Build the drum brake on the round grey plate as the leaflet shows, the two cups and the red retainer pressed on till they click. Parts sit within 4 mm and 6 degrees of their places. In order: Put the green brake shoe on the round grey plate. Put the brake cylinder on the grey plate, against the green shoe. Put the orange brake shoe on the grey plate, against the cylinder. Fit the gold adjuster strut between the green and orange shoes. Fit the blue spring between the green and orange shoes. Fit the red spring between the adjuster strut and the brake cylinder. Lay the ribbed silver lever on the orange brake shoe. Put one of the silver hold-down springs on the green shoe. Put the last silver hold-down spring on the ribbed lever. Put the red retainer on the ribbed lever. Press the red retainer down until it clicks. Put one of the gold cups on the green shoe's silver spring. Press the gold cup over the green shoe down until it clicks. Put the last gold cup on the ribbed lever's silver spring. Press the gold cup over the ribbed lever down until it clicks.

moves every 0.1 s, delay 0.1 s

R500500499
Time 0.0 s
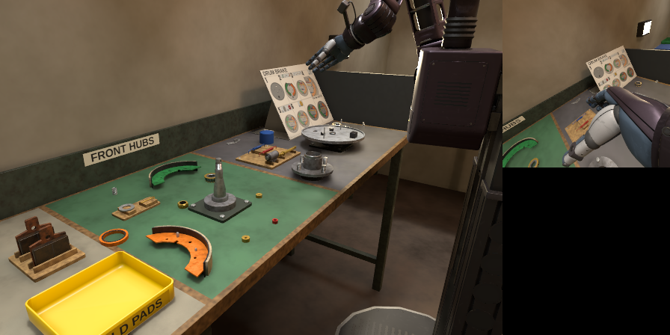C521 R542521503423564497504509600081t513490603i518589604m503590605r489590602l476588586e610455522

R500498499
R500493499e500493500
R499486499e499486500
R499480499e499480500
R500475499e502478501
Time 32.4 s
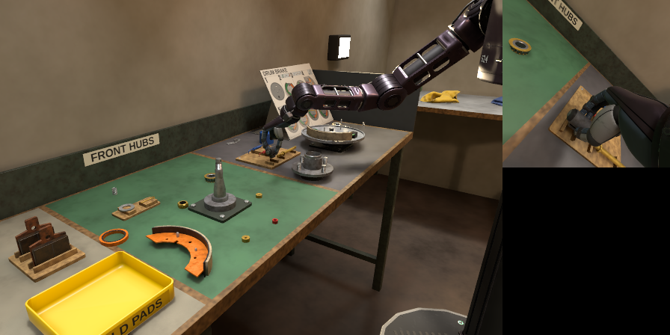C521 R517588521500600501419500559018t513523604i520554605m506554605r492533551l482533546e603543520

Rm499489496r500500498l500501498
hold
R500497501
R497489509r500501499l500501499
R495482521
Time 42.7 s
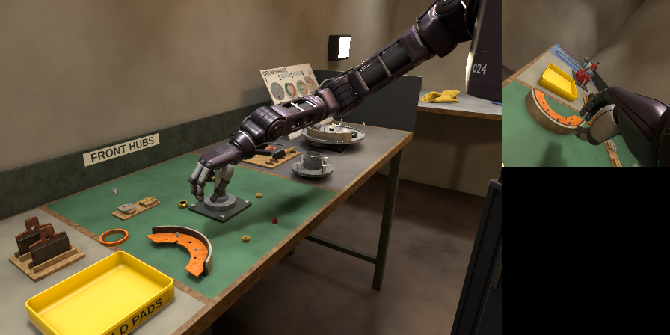C521 R477580411471594480422465448018t513524604i519555606m505555605r492534555l482533551e559539478

R502519483505494494500
R502512492
R502505496501499499500
R501501498
hold
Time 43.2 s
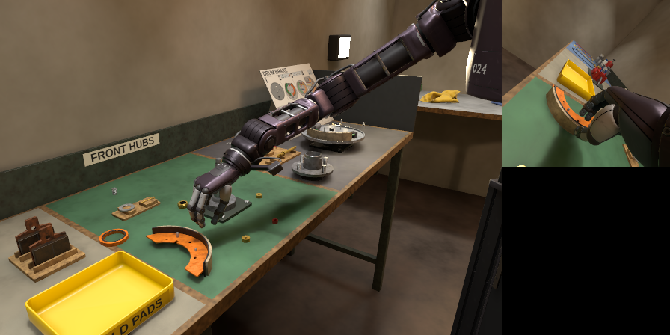C521 R478588405479597484424474441018t513524604i519555606m505555605r492534555l482533551e553537470

hold
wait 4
R502499500
hold
R502499500
hold
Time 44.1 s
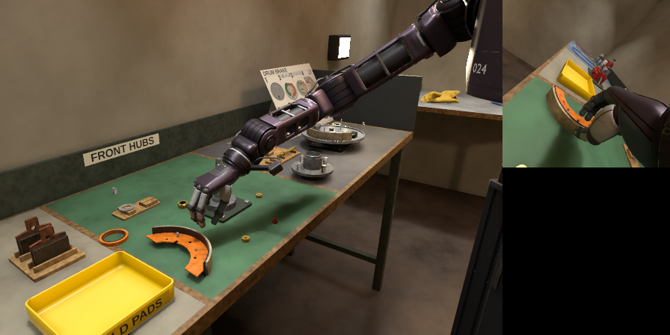C521 R478588405479597484424474441018t513524604i519555606m505555605r492534555l482533551e553537470

hold
hold
R498504495
R496509491
R495512491
R497512494
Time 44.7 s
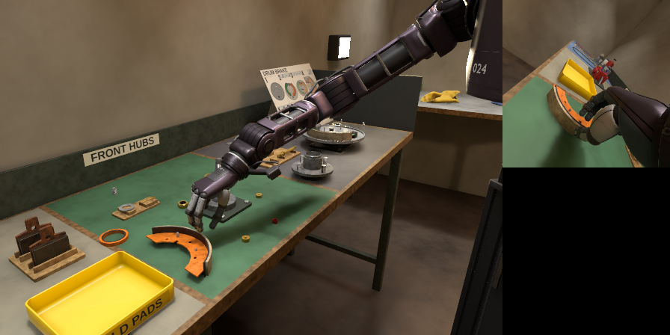C521 R476591403479597484424474441018t513524604i519555606m505555605r492534555l482533551e552538466

R498511497500500500500
R499510497
R499506498
hold
hold
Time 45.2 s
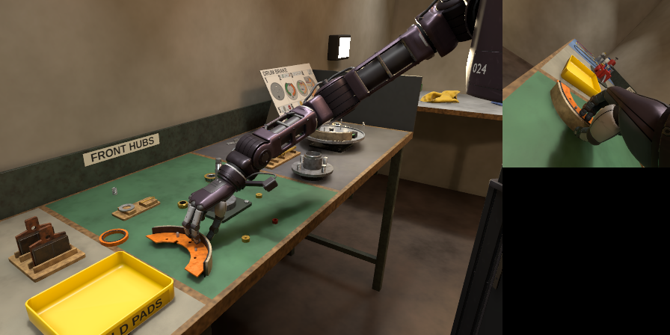C521 R475595402480597484424474441018t513524604i519555606m505555605r492534555l482533551e551538463

Rt500504500i500493499m500495500
hold
Rt500504500m500495500
Rt500504500i500496500m500495500
Rt500504500i500496500m500495500
Rt500504500i500496500m500495500
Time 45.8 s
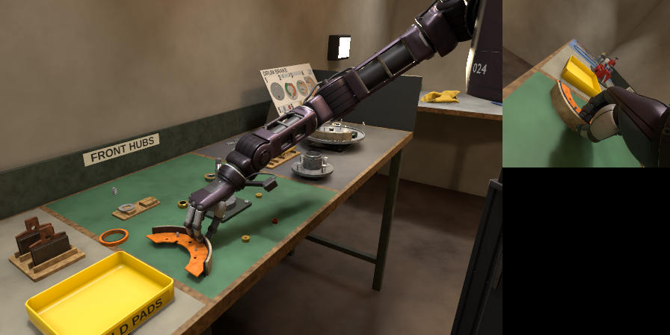C521 R475595402480597484424474441006t513529604i520548605m505548606r492534555l482533551e551538463

Ri500501500m500499500
Rt501516494i498492497m500492496r500500499l501500498
Rt504531483i497484492m499485490r500500498
Rt506539472i496478488m498479485r500500497
R501498499t506538473l501500498
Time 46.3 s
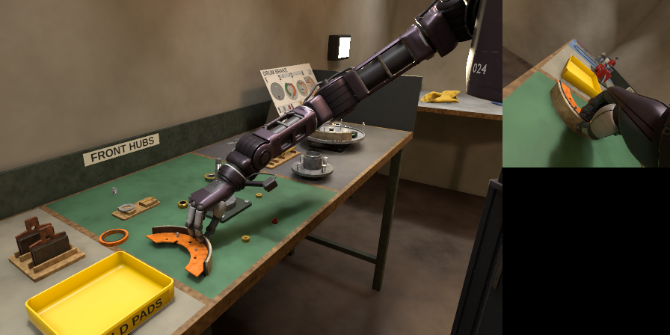C521 R475595402480597484424474441000t513534604i520546605m505546605r492534553l482533549e551538463

R501493499i495478488m498478486r500500498
R501488499t506537474i495477487m498478485r500500498l500500498
R501485499r500500498l500500498
R501485499
R501489500r500500498l500500498
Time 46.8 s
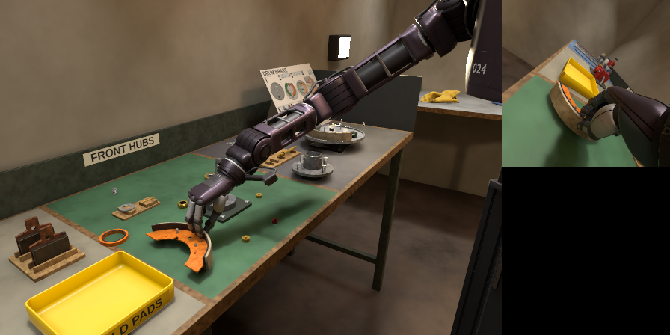C521 R475591402480597484424474441000t513534603i520546605m505546605r492533551l482533546e551537465

hold
hold
Rr500501498l500501499
hold
R503493501500497500500
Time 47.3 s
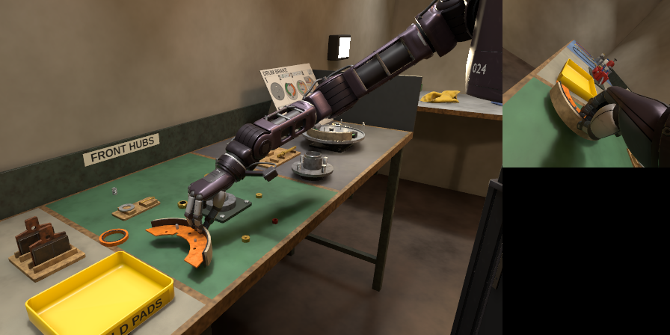C521 R475590402480597484424474441000t513534603i520546605m505546605r492534548l482533544e551537465

R508484504500492501500
R513472508500487501500r499501499l500501499
R519462512500484501500
R522452514499482501500
R525446515499481501500
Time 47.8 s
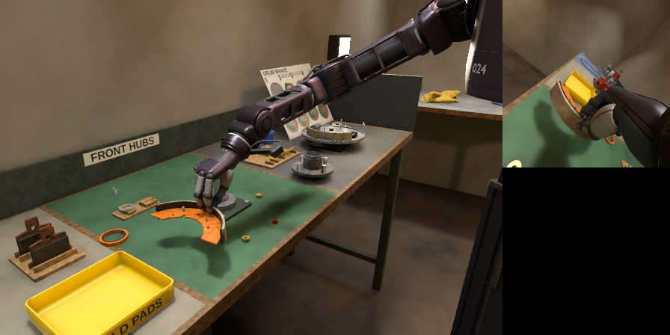C521 R482575407482596480439473426000t513534603i520546605m505546605r491535547l482535543e550528479

R525446515499480501500
R523450514499481501500
R520461511499483500500e503480519
R516473508499485500500
R510483505499489500500
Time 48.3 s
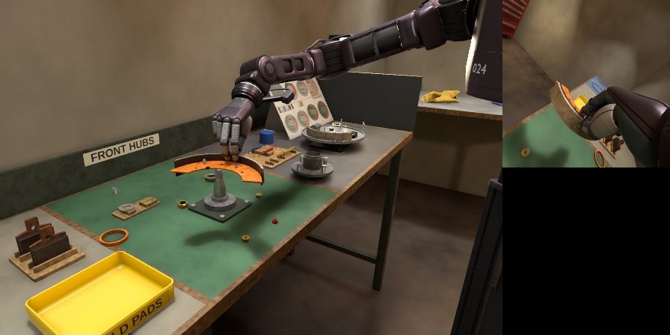C521 R492554413488596474464472411000t513534603i520546605m505546605r491535547l482535543e552516491

R505492502
Rt506536475m498477484r500501500
hold
hold
B500499498
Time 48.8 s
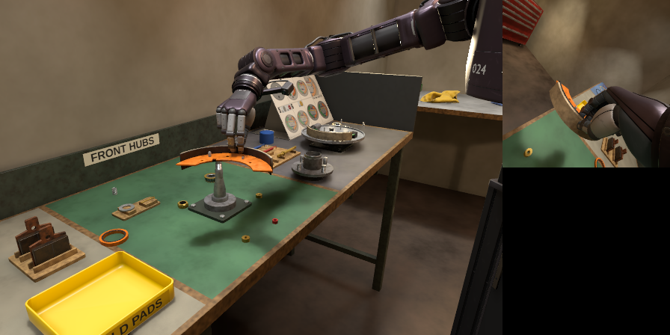C521 R493552414490596473468471410000t513534603i520546605m505546605r491536547l482535543e552516492

B501496492
R502498500 B502492482
B503487472
B503483463
B504479455
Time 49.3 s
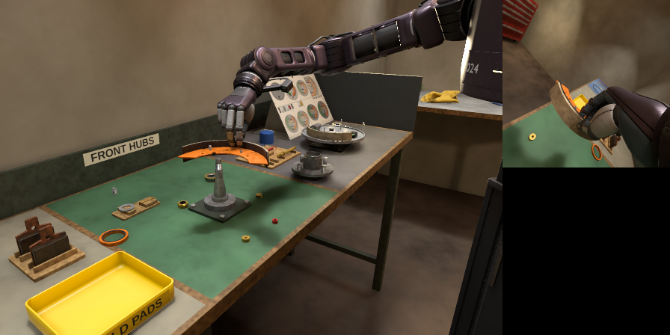C521 R492552426488596474463471412000t513534603i520546605m505546605r491536547l482535543e555516498

B504476448
B505472440
B506469433
B506467428
B506464424
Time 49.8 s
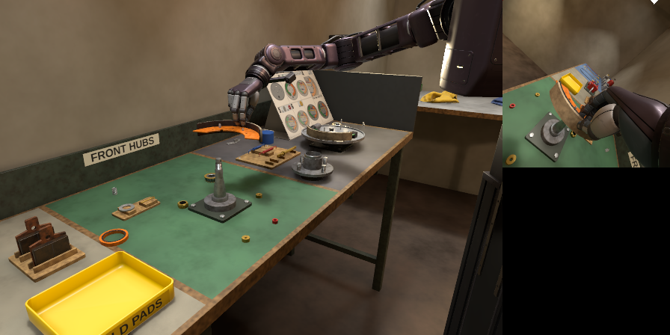C521 R495552470483596477445471422000t513534603i520546605m505546605r491536547l482535543e570516526

B506463420
B506462418
B506462417
B506461416
B506462417
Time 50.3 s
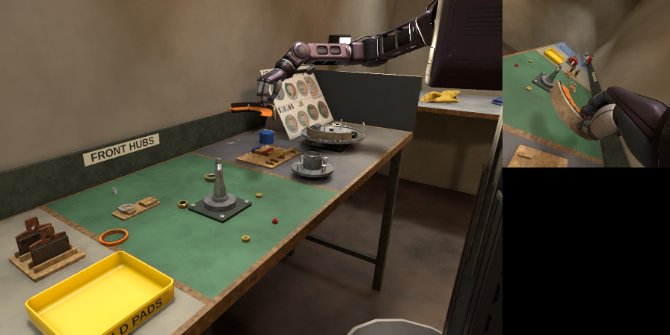C521 R514552528477596483424471441000t513534603i520546605m505546605r491536547l482535543e602516559

B506462419
B506464422
R500498498 B506466426
B505469432
B505471437
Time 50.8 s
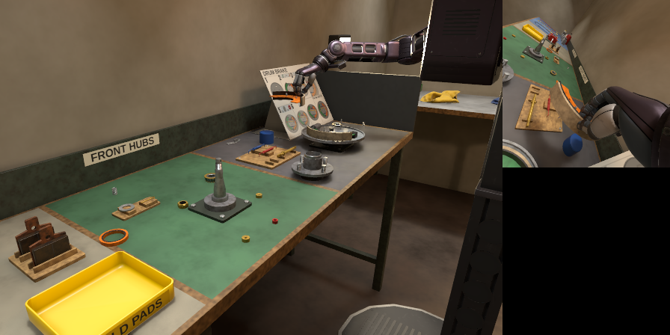C521 R551552580473596491410471468000t513534603i520546605m505546605r491536547l482535543e649516583

B505474444
B505478452
B504482461
B503486469
B502490478
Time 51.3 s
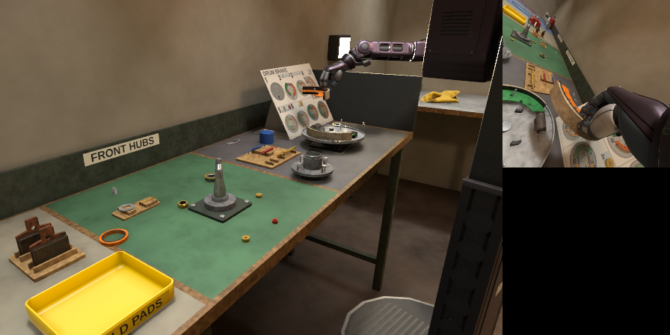C521 R577552602471596496406471483000t513534603i520546605m505546605r491536547l482535543e674516589

Rt507536476i494476486 B501494488
hold
hold
hold
hold
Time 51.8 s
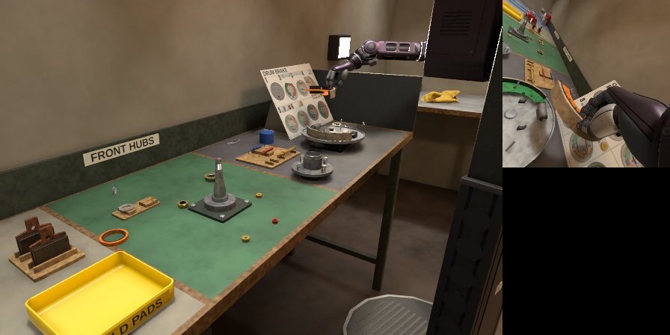C521 R581552604471596496405471485000t514534603i520546605m505546605r491536547l482535543e677516589

hold
R505502495500494500500
R510507490500486501500
R516517483500478502500
R522526479500474502500
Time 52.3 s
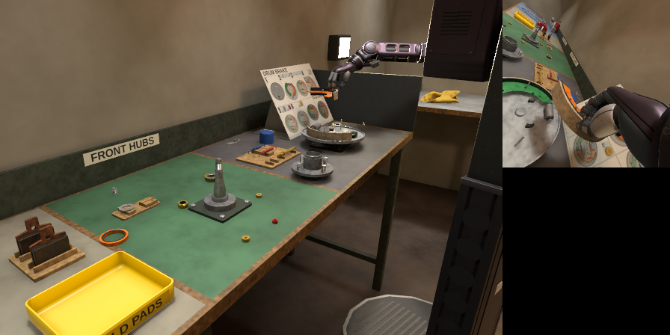C521 R583554602472596493408471473000t514534603i520546605m505546605r491536547l482535543e677517589

R524531476500472502500
R523530478500474502500
R516525483500480501500
R510518489500486501500
R504510494500492500500
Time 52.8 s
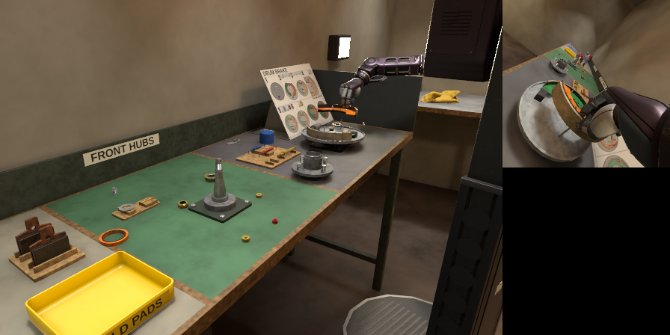C521 R594570592474595480429468437000t514534603i520546605m505546605r491536547l482535543e677526585

R502504497501496500500t505536476
hold
hold
hold
hold
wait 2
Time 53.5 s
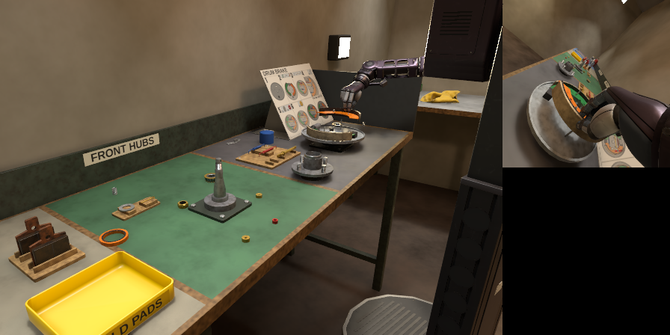C521 R595571592475595480431468435000t514534603i520546605m505546605r491536547l482535543e676527585

hold
R499498499
hold
R499499498
Rt504536477
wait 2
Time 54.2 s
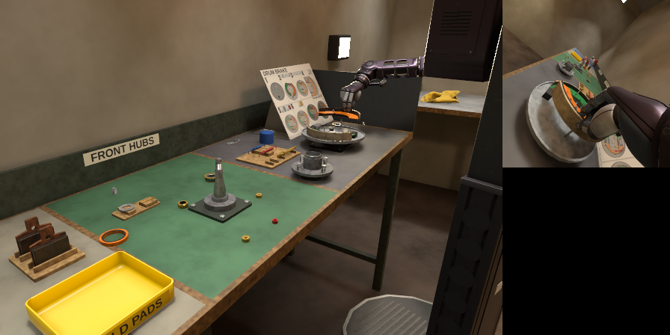C521 R594571591475595480431468435000t514534604i520546605m505546605r491536547l482535543e676527585

R500504499500497500500
R500510499499494501500
R499513499500493501500
R500512499500495500500
R500511499
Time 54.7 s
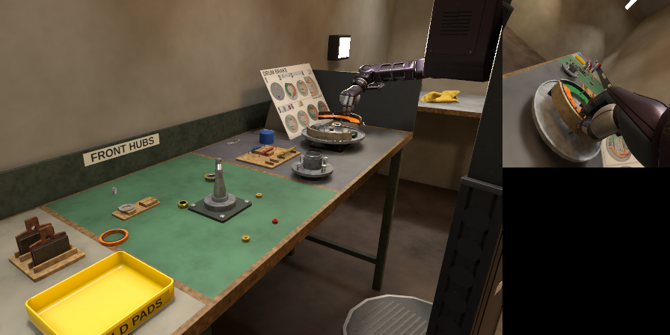C521 R594576591477595478437468429000t514534604i520546605m505546605r491536547l482535543e671529584

R500510499
R500510498
R500510498
R500511499
R500509499e498501499
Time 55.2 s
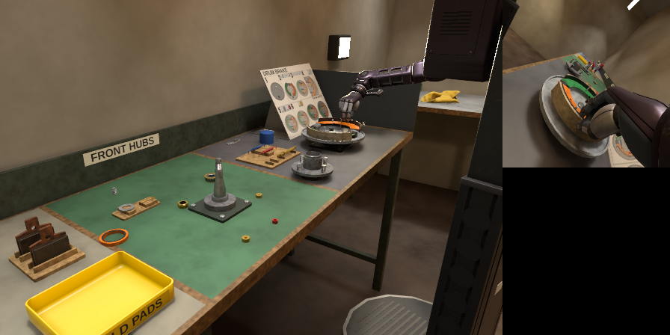C521 R594582592477595478437468429000t514534604i520546605m505545605r491536547l482535543e669531583

R500505498
R500501498
hold
hold
hold
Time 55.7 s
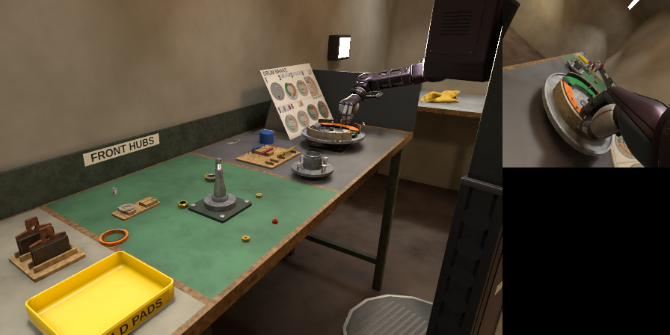C521 R594584591477595478437468429000t514533604i520546605m505545605r491536547l482535543e668531583

R500499499502501499500
R499497498503502497500
R499497498504502496500
R499498498504502495500
R499500498
R499500498501501499500
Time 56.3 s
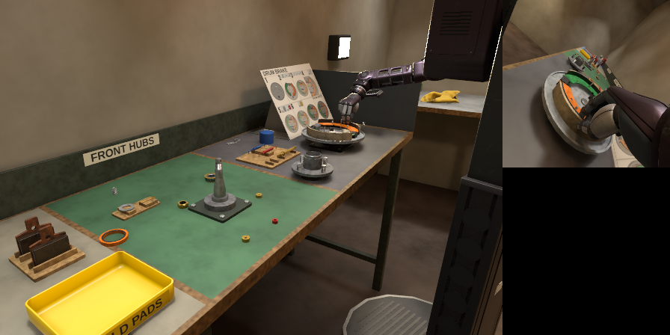C521 R594583591481597483434475430000t514533604i520546605m505545605r491536547l482535543e670530584

hold
hold
R500500499
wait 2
Rt501521490i497487494m499488493
Rt501500500i500499500m500499500
Rt500498500i500502500m500502500
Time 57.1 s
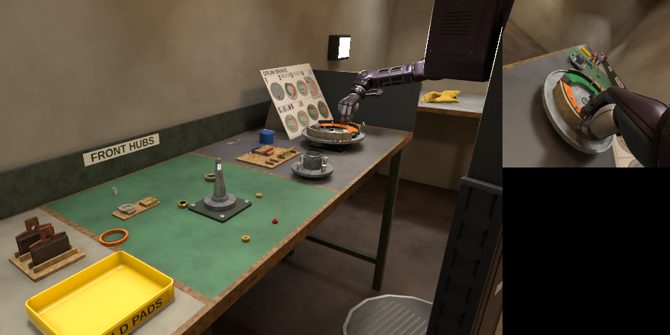C521 R594584591482597484433476430001t513532604i520546605m505545605r491536547l482535543e670530584

Rt500496500i500504500m501504500
Rt500495500i500506500m500506500r500500501l500500501
Rt499495500i500506500m500506500r500497503l500499503
Rt499498500i500502500r500498505
Rm500503499r500499503l501499504
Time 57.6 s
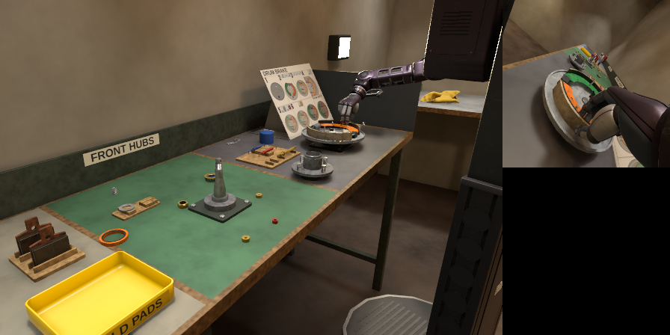C521 R594584591482597484433476430014t513526604i520553605m505553605r491534550l481534545e670530584

Rm500501500r500500502
Rm500499500r500500502l500500502
hold
Rr500500502l500500501
Rr500500502
Rt500498500i500503500m500502500l501500501
R500492499500501500500r500500502
R500485498500504501500i500502500
